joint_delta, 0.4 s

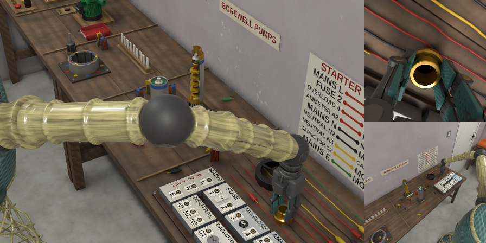R joints 138 62 3 82 -59 -55 -6, 655 -765 43, -1 1 -100, 0 -100 -1, 39. Torso joints 638. Base. Camera -387 -1409 1248, 56 58 -59, 72 -70 -1

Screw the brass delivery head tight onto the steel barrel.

R540496482513492484507490 B500500500
